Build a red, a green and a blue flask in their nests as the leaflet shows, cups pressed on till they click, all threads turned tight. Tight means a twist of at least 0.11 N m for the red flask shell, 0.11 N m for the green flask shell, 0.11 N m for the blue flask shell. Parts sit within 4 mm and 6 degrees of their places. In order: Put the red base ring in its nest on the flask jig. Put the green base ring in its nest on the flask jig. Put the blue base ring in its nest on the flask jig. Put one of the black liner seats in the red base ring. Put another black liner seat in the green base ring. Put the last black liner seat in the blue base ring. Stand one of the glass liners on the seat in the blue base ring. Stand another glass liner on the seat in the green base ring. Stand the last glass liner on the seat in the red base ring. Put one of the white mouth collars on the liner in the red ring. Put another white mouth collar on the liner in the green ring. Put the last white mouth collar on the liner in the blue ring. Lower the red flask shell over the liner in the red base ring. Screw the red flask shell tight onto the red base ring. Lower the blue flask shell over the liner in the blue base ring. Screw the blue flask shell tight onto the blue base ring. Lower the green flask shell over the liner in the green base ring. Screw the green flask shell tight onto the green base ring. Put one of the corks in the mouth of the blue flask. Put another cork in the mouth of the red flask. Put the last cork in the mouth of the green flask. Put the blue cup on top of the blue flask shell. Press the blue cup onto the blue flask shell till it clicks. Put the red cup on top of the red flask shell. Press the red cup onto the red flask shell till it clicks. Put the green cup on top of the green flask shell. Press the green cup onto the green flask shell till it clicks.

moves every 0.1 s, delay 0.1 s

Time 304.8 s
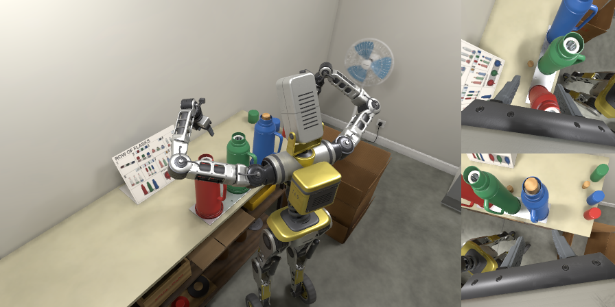C540 R593707604460591513530500595055e669697577 L471719560528589536579500438070e449697471

R501500500 B500500424
B500500421
L501500500 B500500419
B500500417
B500500416
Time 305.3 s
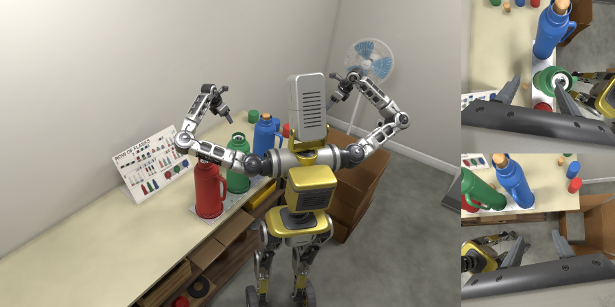C540 R627707595466591524557500582055e691697547 L497719588537589526557500418070e450697508

B500500416
B500500416
B500500417
B500500419
B500500422
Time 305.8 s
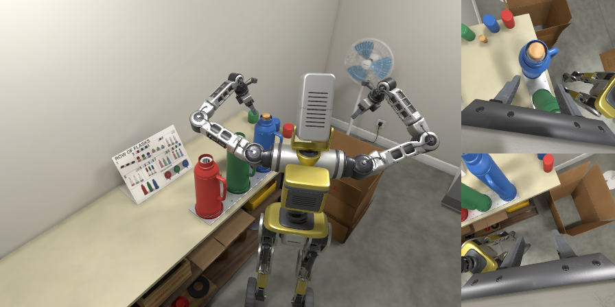C540 R658707574475591533580500561055e704697508 L532719608543589513529500404070e463697547

B500500425
B500500428
B500500432
B500500437
L499500500 B500500443
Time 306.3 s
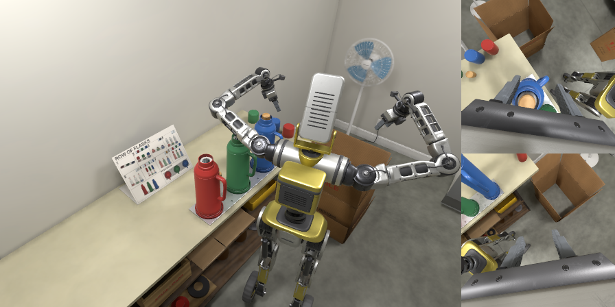C540 R678707549485591539593500537055e705697473 L567719616545589501502500400070e484697576

B500500449
R499500501 B500500455
B500500462
L499500500 B500500469
B500500476
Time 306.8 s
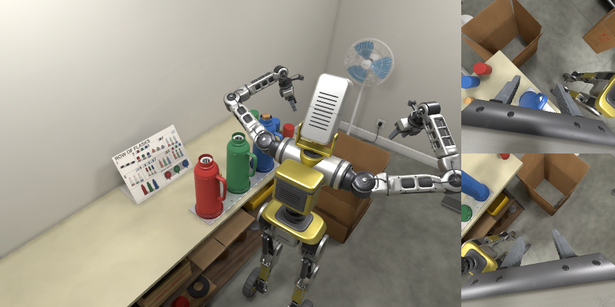C540 R687707530492591541598500520055e700697449 L589719616545589493485500401070e502697592

B500500483
R500500501 L499500500 B500500490
B497500497
B489500500
B476500501
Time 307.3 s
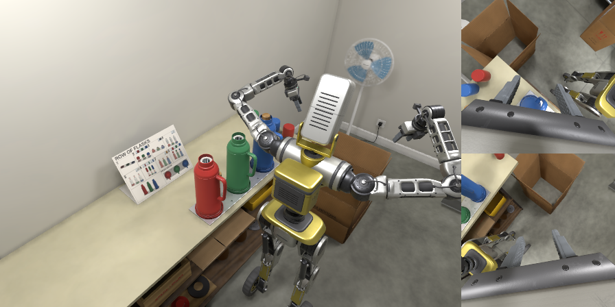C540 R689708525494591541599500516055e697697443 L594719615544589491480500402070e507697595

R498499498501500500500 B462500500
B451500500
B444500500
B439500501
B437500501
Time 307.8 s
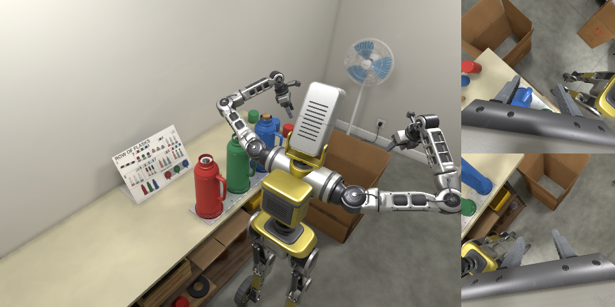C540 R673708507493591542599500516055e684697427 L578719596545589491480500402070e493697579

B439500500
B444500500
B452500500
B462500500
B474500500
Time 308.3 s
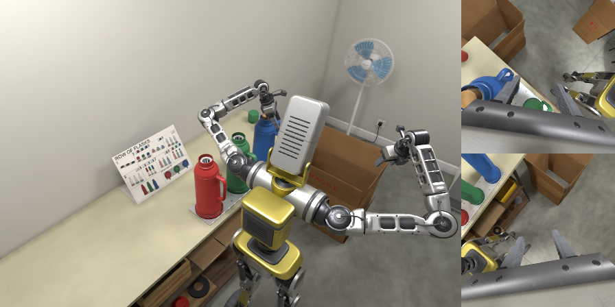C540 R653707484494591542599500516055e663698403 L558719573545589491481500402070e473697555

B487500501
B497500506
B501500517
B501500533
L498499500 B500500548
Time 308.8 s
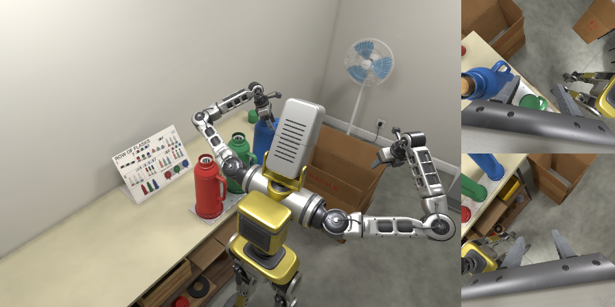C540 R649708485492591542598500520055e660698400 L551719570545589493484500401070e466697548

R498499501 B500500559
L499500501 B499500566
B499500570
L499500499 B500500570
B500500565
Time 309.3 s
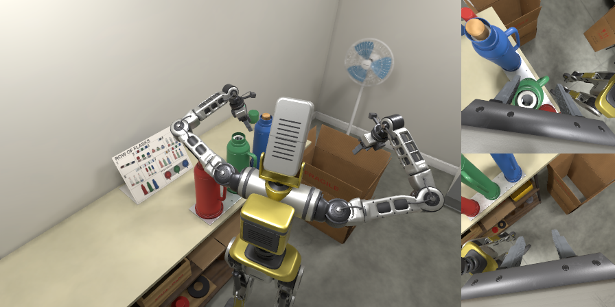C540 R635707509482591538591500542055e666697428 L520719569545589504508500400070e444697530

B500500557
B500500546
R501500499 L501500500 B500500531
B500500515
R502500499 L502500501
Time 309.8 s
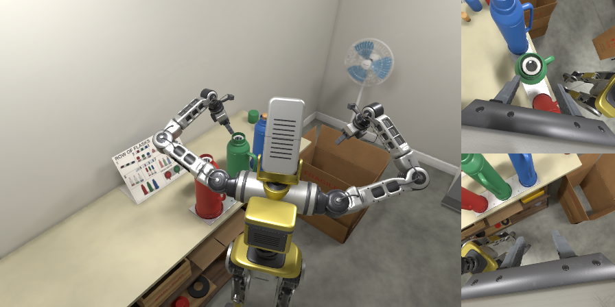C540 R622707525476591535582500557055e666697453 L498719564544589511525500403070e429697510

hold
hold
hold
L494510505500502500500
L489522511500505499500
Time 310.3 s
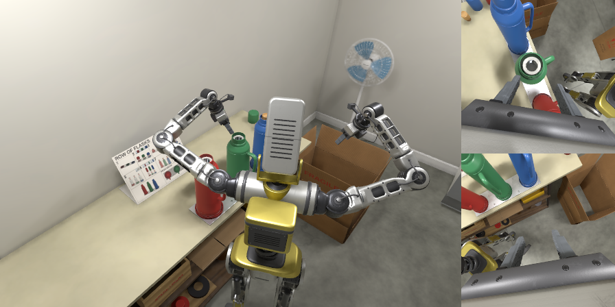C540 R623707525476591535582500557055e666697454 L498719565544589511524500403070e428697509

L483533517500506499500
L479540521500507499500
L479543523501506498500
L480544523501504497500
L481545523501502497500
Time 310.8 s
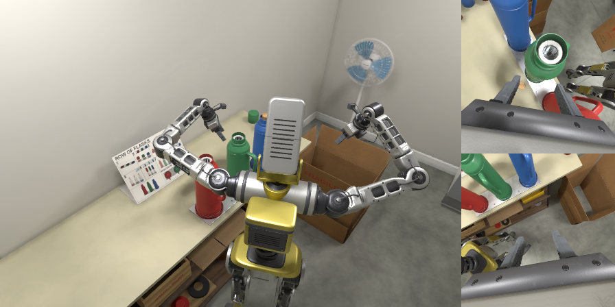C540 R623707525476591535582500557055e666697454 L489739575548588506513500401070e427703510

L483546522501501497500
L487548519501498496500e503508506
L490550516501495496500
L493551511501492495500
L495552506501490494500
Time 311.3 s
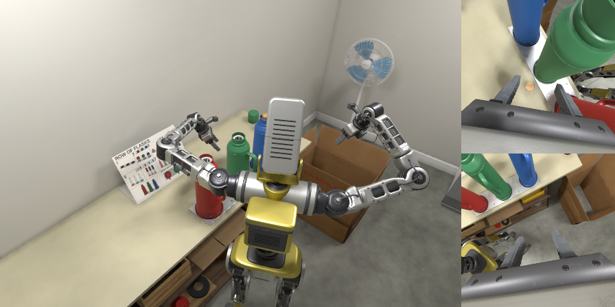C540 R623707525476591535582500557055e666698454 L482762585553584508515500401070e428709513

L497552503502488493500
L499552502503486493500
L501552502503484493500
L501550502503483493500
L501546502504484493500
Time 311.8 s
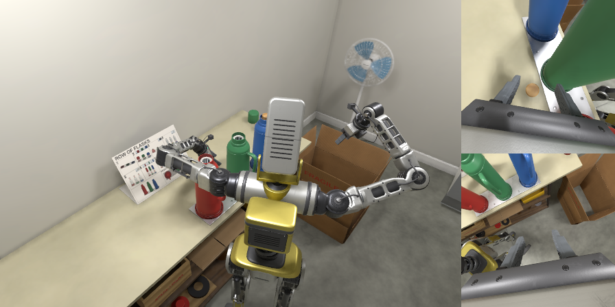C540 R623707525476591535582500557055e666698454 L480793587560576526540500408070e427719511

L500541502504486494500
L500531501502491497500
L500520500
L501510500
hold
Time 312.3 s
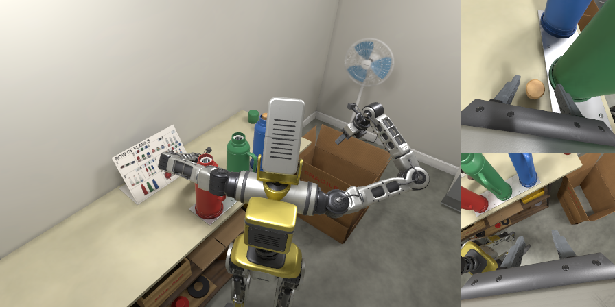C540 R623707525476591535582500557055e666698454 L480811588559571539555500416070e429728512

hold
L500499500
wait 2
L500509500
L500518501
L500521500
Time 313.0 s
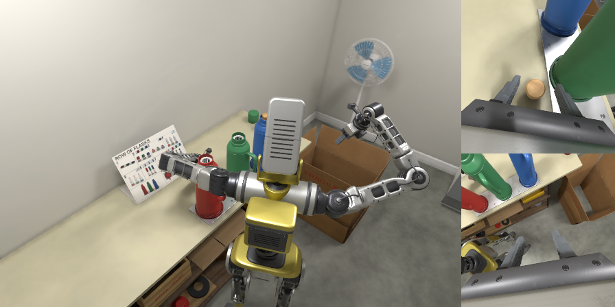C540 R623707525476591535582500557055e666698454 L480811588559571539555500416070e429729512

L500516500
L499509500500499500500
hold
L500500500
L500500500500500500460
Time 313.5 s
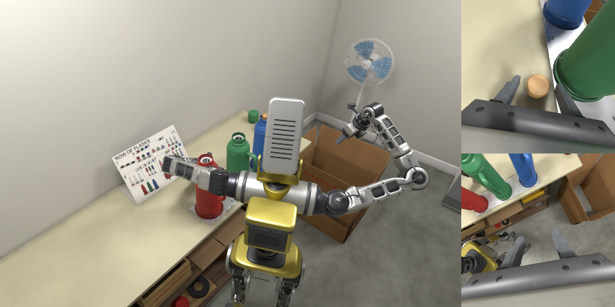C540 R623707525476591535582500557055e666698454 L480819588559571539555500417070e432734514

L500500500500500500460
L500500500500500500460
L500500500500500500460
L500500500500500500490
L500500500500500500490
L500500500500500500490
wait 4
L500488500e497489500
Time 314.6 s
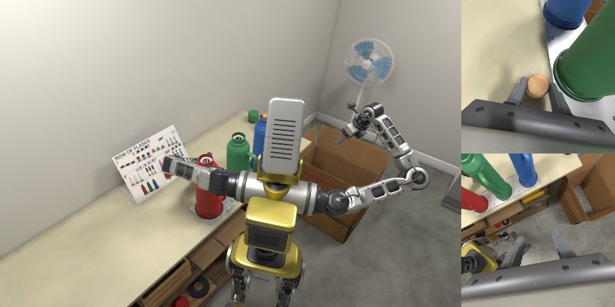C540 R623707525476591535582500557055e666698454 L480819588559571539555500417044e432734514

L500475500
L501463503500503500500
L502457506500506500500
L502452510500507500500
L503450511500507500500
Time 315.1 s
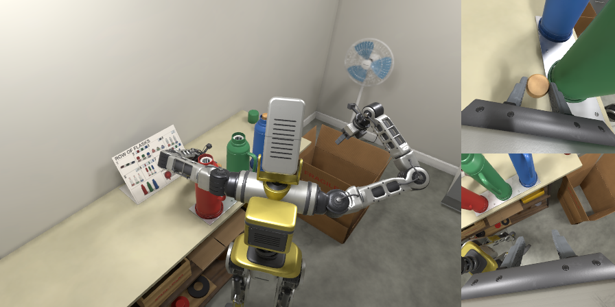C540 R623707525476591535582500557055e666697454 L481802590561571536551500414044e429725512

L504448511500507500500
L506448510500507500500
L507449510500507500500e502485505
L507449508500506499500e505485505
L509448505500506499500e503486504
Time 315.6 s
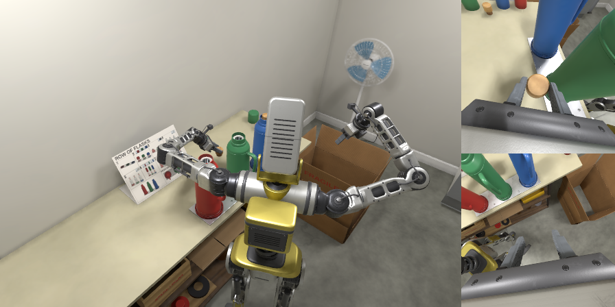C540 R623707525476591535582500557055e666697454 L483774595565571528539500408044e428717513

L510448503500506500500e504485504
L511449501500505500500
L513450498500504500500
L515450493500504500500
L516451489500503500500
